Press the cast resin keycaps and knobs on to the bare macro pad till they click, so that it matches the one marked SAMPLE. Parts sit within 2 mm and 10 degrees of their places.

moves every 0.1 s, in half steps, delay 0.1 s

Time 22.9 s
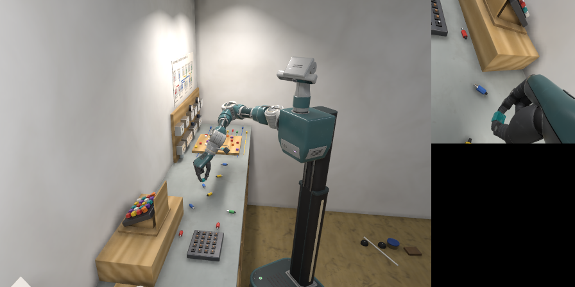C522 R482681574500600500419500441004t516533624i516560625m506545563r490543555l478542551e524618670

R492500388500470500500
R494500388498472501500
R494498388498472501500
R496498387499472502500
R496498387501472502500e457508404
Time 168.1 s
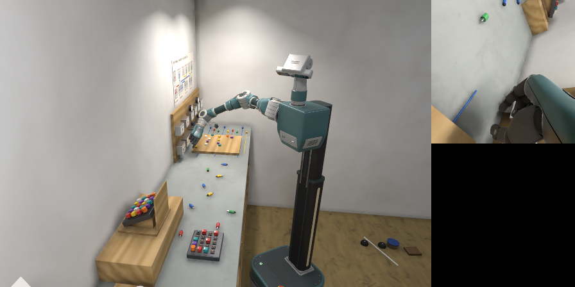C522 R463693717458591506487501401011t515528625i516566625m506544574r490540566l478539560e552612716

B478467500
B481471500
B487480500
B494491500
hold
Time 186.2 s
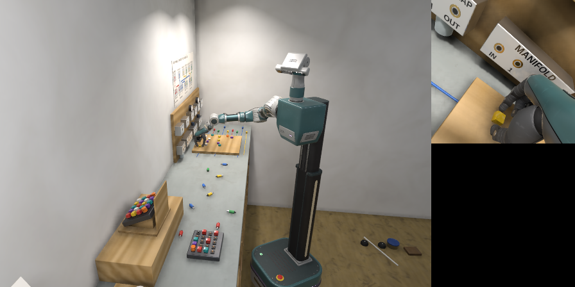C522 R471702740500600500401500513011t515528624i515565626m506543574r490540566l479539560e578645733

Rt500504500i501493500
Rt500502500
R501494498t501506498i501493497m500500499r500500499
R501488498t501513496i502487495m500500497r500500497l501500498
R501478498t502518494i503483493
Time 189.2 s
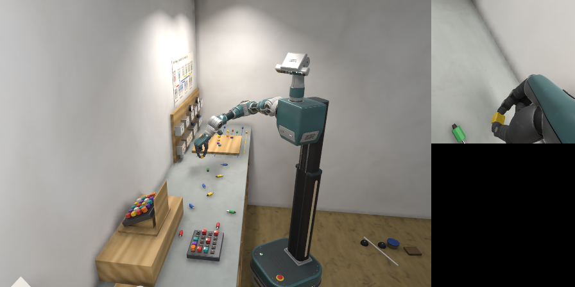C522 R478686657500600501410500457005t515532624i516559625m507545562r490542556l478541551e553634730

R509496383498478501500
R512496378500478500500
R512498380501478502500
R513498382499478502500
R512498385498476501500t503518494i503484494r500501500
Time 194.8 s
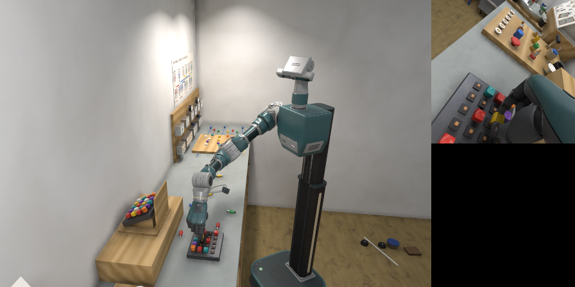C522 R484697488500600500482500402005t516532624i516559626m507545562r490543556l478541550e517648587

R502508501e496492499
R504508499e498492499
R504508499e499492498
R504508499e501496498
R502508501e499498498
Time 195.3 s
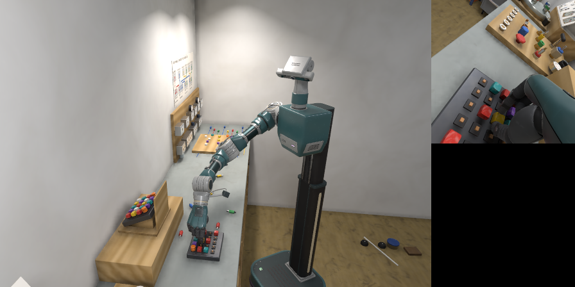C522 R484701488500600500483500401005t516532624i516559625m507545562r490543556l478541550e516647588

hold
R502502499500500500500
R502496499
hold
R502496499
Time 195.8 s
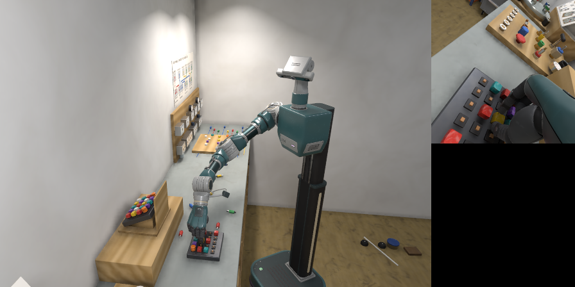C522 R484701488500600500483500401005t516532624i516559625m507545562r490543556l478541550e515646588

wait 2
Rt501509498i501492498
Rt500501500i500500501
Rt500499500i500501500
Rt500499499i500501499
Rt500499499i500502499
Rt500498500i500503500
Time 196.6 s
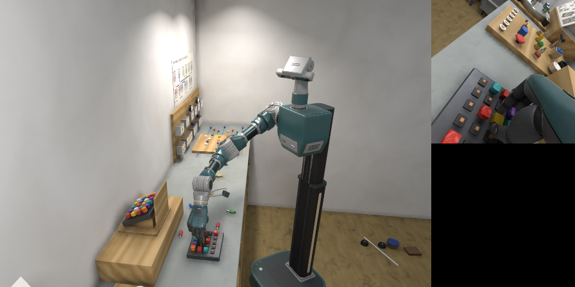C522 R484701488500600500483500401008t516529625i516560626m507545562r490543556l478541550e515646588

Rt500497500i499504500
hold
Rt499500500i499502500m500500502r500500503l500500503
Rt500501500m500499507r500498506l500499503
R504494501i500501500m500499505r500499503l501498506
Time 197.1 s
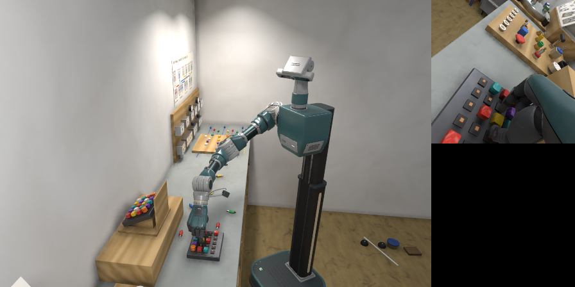C522 R484701488500600500483500401013t515526624i515565625m507545563r490543557l478541551e515646588

R504484501t500501500m499499507r500498505l500499503
R501468512500502500500m499501504r500499505l501498503
R500454529500508500500l501499503
R499450556500514500500m500500502
R497456586500518500500m500500502r500500501
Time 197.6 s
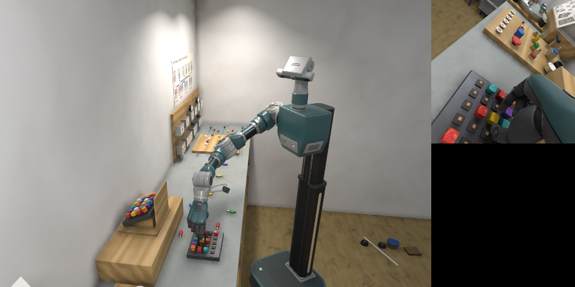C522 R484695490500600500481500402012t515528624i516566626m506545571r490541565l479539557e513645592

R496468607500518500500l500500501
R497478615500518500500m500500501
R497488615502520499500m500499501e489504611
R497494615502520499500e495500609
R499500615501520498500
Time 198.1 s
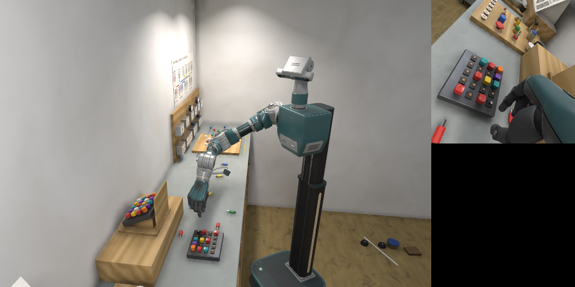C522 R483687517499600499465499407012t515528624i516566626m506544573r490541566l479539559e507647620

R497502615501518498500m500500501
R497500615502518499500
R497500615502520499500
R497500615500520500500
R497500615500518500500
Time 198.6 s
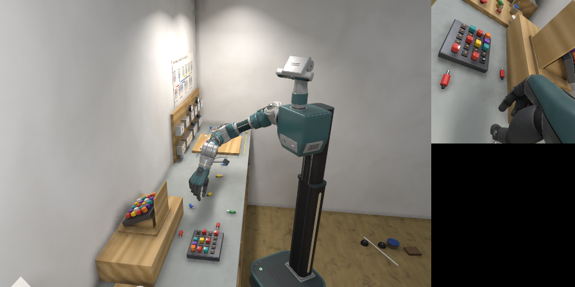C522 R481687547499600500449500414012t515528624i516566626m506544574r490541566l479539559e511647649

R497500615502518499500
R496500613501520498500e539458597
R496500613501520498500
R496500613500520500500
R499500615500518500500
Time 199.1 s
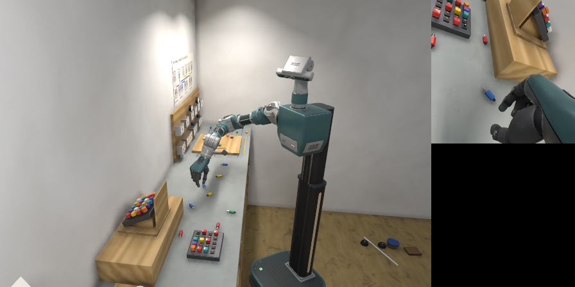C522 R480687578500600500434500425012t515528624i516566626m506544574r490541566l479539559e521639675

R497500615502518499500
R496500613502520499500
R496500613500520500500
R498500613500520500500
R497498615500520500500
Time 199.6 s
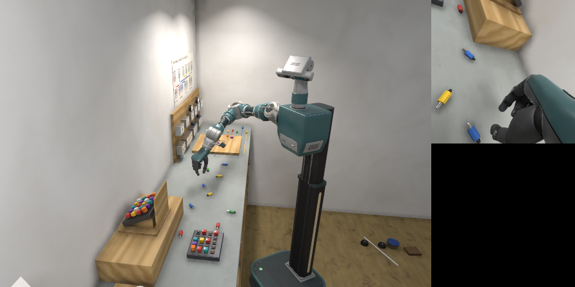C522 R479687608500600500422500437012t515528624i516566626m506544574r490541566l479539559e536622695

R497500615501518498500
R497500615501518498500
R496500613500520500500
R497498615500520500500
R499500615500520500500e540444508
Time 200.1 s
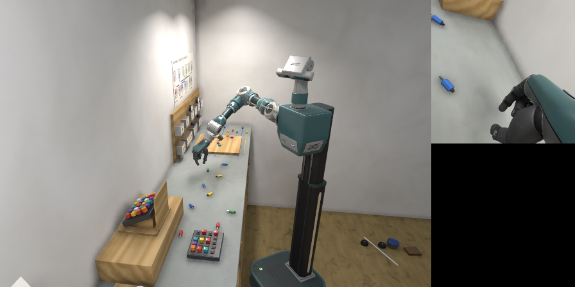C522 R477687639500600500412500452012t515528624i516566626m506544574r490541566l479539559e550601703

R499500615502520499500
R496500613500520500500
R496500613502518499500
R496500613502518499500
R498500613500520500500
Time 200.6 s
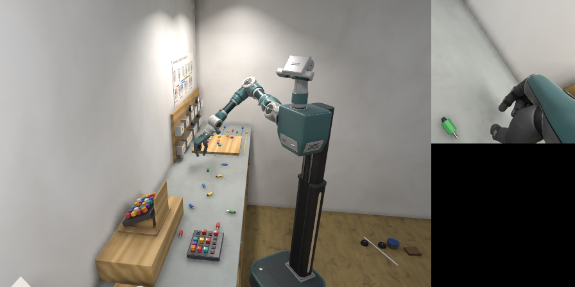C522 R476686669500600500405500468012t515528624i516566626m506544574r490541566l479539559e558587703

R498498613500520500500
R496498611500520500500
R495498609500518500500
R495500609502518499500
R495500609502518499500
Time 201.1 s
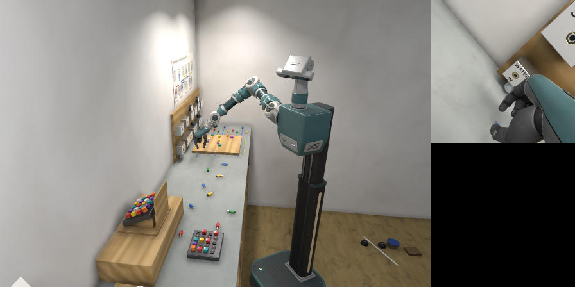C522 R474686700500600500401500485012t515528624i516566626m506544574r490541566l479539559e564589705

R496502611502520499500
R494504614501520502500
R494508614501520502500
R495512601502518499500
R496518584502514499500
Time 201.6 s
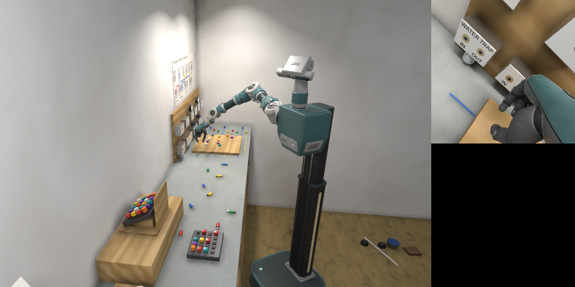C522 R473688730500600499400500503012t515528624i516566626m506544574r490541566l479539559e564598707

R498520559502512499500
R499518534502508501500
R501510512
R502502501
hold
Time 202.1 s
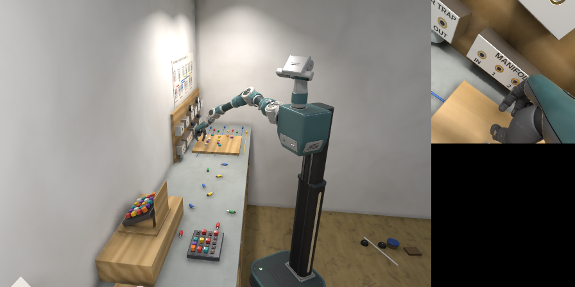C522 R472693745500600500401500512012t515528624i516566626m506544574r490541566l479539559e558605706

hold
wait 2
R502496493
R502496491
hold
hold
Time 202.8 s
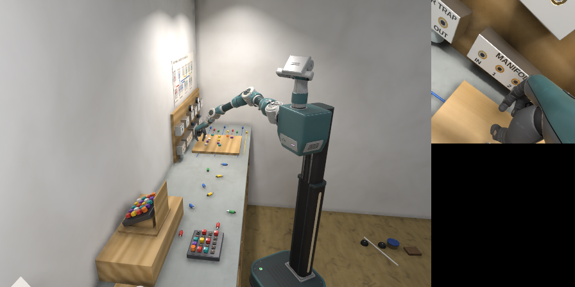C522 R472693744500600501401500512012t515528624i516566626m506544574r490541566l479539559e558605706

hold
B499499500
B496494500
B492486500
B487478500
B483471500
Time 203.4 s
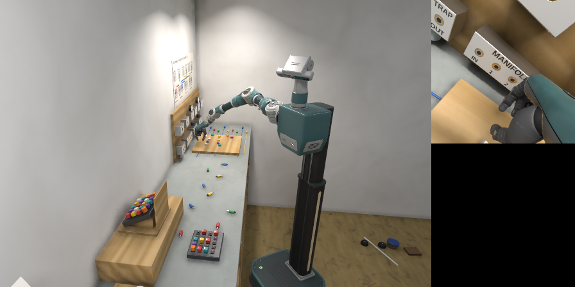C522 R473692748500600501401500512012t515528624i516566626m506544574r490541566l479539559e559605709

B479465500
B477461500
B475460500
B476460500
B477461500
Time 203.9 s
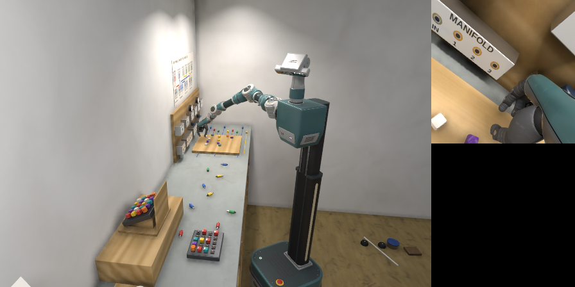C522 R476693771500600500401500512012t515528624i516566626m506544574r490541566l479539559e561605730

B479465500
B482470500
B486477500
B490484500
B495492500
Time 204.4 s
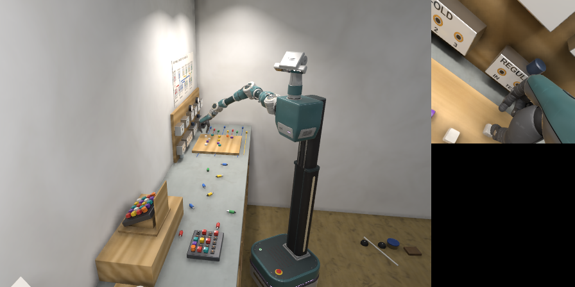C522 R478693789500600500401500512012t515528624i516566626m506544574r490541566l479539559e565604750

R502496493
hold
hold
hold
hold
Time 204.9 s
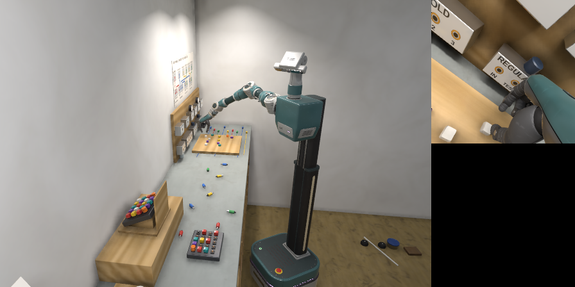C522 R479692790500600501401500512012t515528624i516566626m506544574r490541566l479539559e565604752

hold
hold
hold
R512522497500502500500t500497500i500503500
R520544497500504500500
R515542496
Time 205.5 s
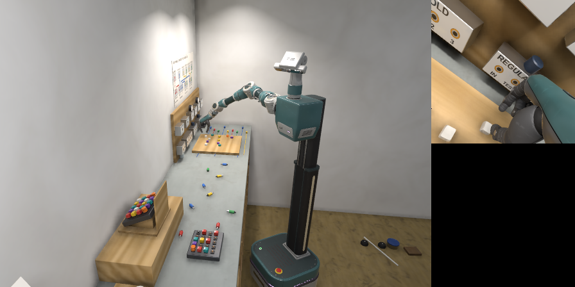C522 R479694790500600500401500512012t515527624i516567626m506544574r490541566l479539559e564605752

R507524496i499501500
R503510495
R503504495
R503500497
hold
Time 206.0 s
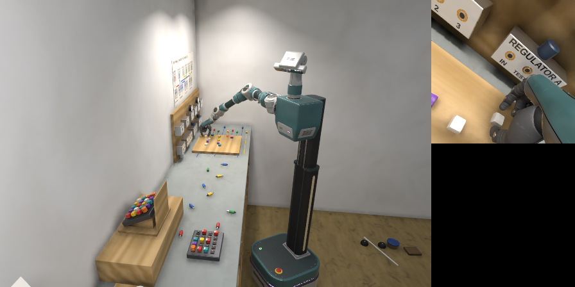C522 R481702790500600500401500513016t515525624i515569626m506544575r490541566l479539559e562607751

hold
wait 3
R505496495
hold
hold
hold
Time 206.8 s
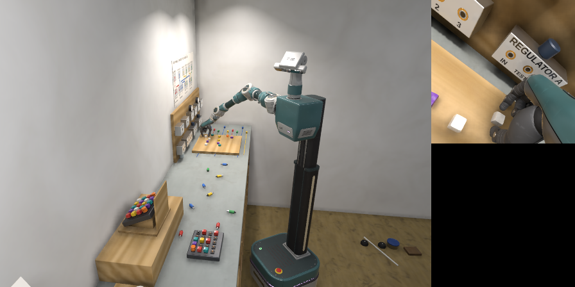C522 R481702790500600500401500513016t515525624i515569626m506544575r490541566l479539559e563607751

Rt500505500i500494500
hold
Ri501494500
Rt500504500i501494500
Ri501494500
Rt500504500i500494500
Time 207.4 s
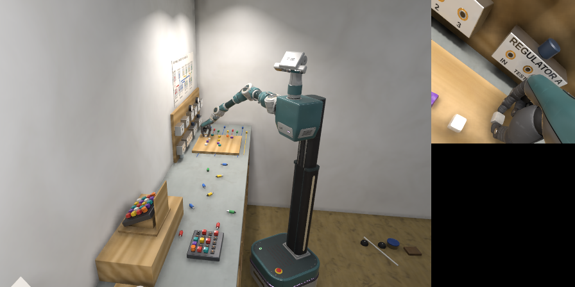C522 R481702790500600500401500513007t515531624i516561626m506544575r490541566l479539559e563607751

Rt500505499i500494498m500500499
Rt501511496i502488495m500500497r500500497l500501498
Rt502517494i503483493l501500497
Ri503484494m500500497r500500497l501501497
Rt502518494i503484494m500500497r500500497l501501497
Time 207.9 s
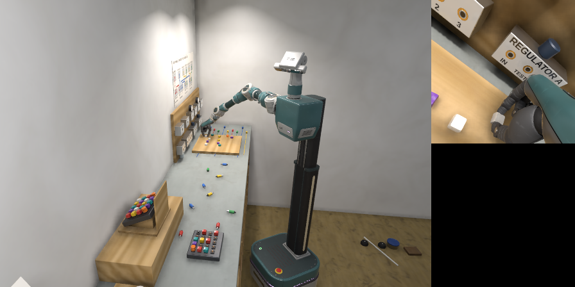C522 R481702790500600500401500513005t515531624i516559625m506544572r490541563l479539557e562607751

Rm500500497r500500497
Rm500500497r500500497l500500498
Rm500500497r500500497l500500498
hold
R501496496m500500497r500501497l500501498
hold
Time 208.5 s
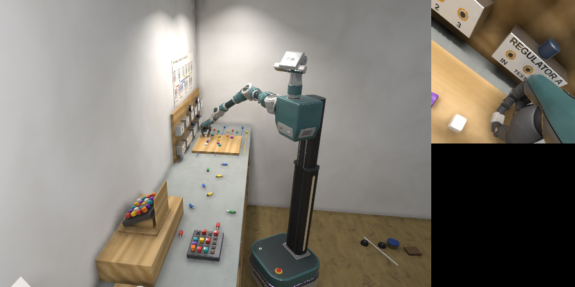C522 R481702790500600500401500513004t515532624i517559625m506544567r490540559l479540553e562607751

Rt502517495m500500497
Rr499501499l500501499
hold
R503494495
R503488495
R503480497
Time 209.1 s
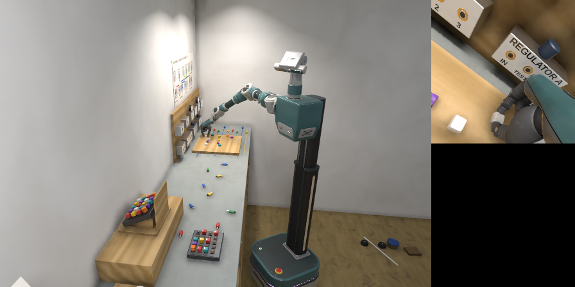C522 R481702790500600500401500513004t515532624i517559625m506544563r490542556l478542551e562607751

R503470497
R503464495
R503474495
hold
R501496496
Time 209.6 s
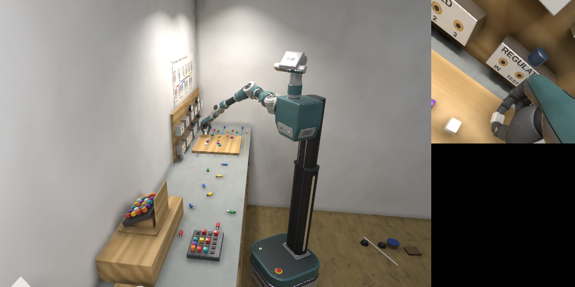C522 R481696790500600501401500513004t515532624i517559625m506544563r490542556l478542551e566605752

hold
R502494493
R504480484500498500500
R506466469500494500500
R511458441500488500500
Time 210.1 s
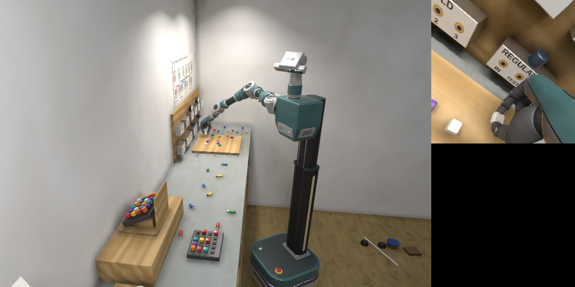C522 R481694789500600500401500513004t515532624i517559625m506544563r490542556l478542551e567604753

R510460410500484500500t503517494m500501499r500501499e537468504
R511468391500482500500e532466502
R512478385500482500500e516464498
R512488385500482500500e500462494
R511494383500482500500
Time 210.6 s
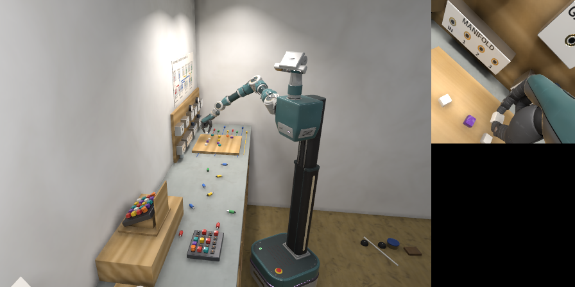C522 R483686767500600501400500499005t516532624i517559625m506545563r490543556l478542551e575593753

R513498382498482499500
R513498384498482499500
R511498397500484500500
R510500408500486500500e461468480
R509502412500486500500e466478482
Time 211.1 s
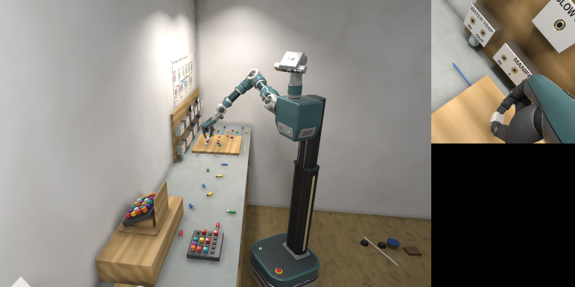C522 R485685739500600501401500483005t516532624i517559625m506545563r490543556l478542551e569581749

R510500418498488501500e487504497
R509500421498490501500e508530514
R510500423498490501500
R511500412500486500500
R512500395500482500500
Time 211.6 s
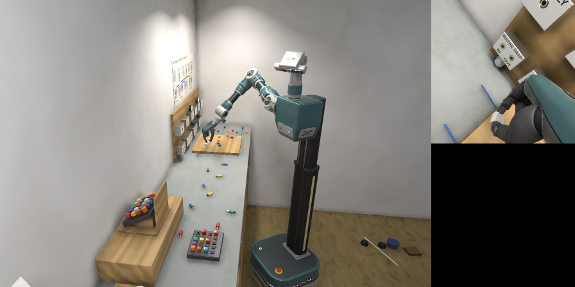C522 R487685718500600500404500472005t516532624i517559625m506545563r490543556l478542551e567582749

R513500382501482502500
R513500382500482500500
R513500384500482500500
R513500384500480500500
R513500384500480500500
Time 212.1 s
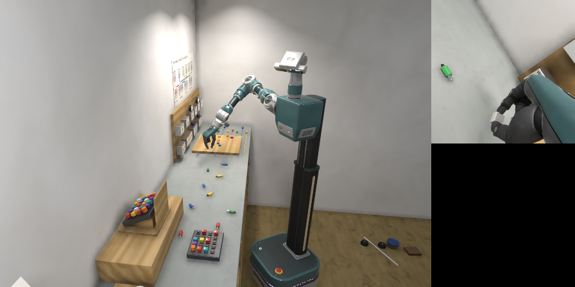C522 R489685689500600500410500457005t516532624i517559625m506545563r490543556l478542551e561595750

R512500385500482500500
R512498385501482502500
R513498382498482501500
R513498384500482500500
R513500384500480500500
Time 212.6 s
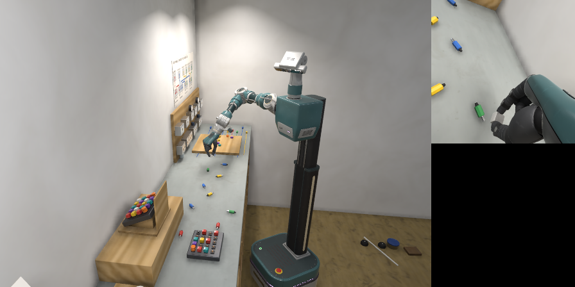C522 R492686659500600500418500443005t516532624i517559625m506545563r490543556l478542551e547615744

R513498384501480502500e437574437
R512498385501482502500
R512498385501482502500
R513500384498482501500
R514500386498482501500
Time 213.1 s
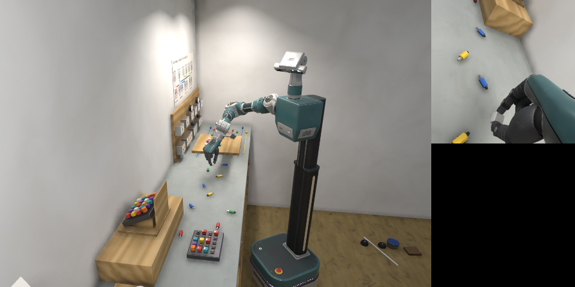C522 R494686629500600501429500429005t516532624i517559625m506545563r490543556l478542551e530635726

R514498386500482500500
R513498384500482500500
R513500384500482500500e461524399
R512500385501482502500
R512498387499482502500t503517495
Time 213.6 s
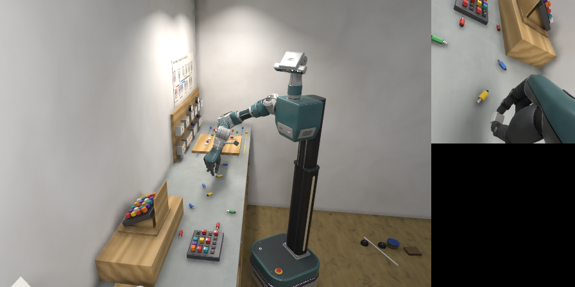C522 R497686599500600501442501419005t516532624i517559625m506545563r490543556l478542551e519646700

R514498386498480501500
R514500386500480500500
R513498384500482500500
R513500384498482501500
R513500384499482502500e502488394
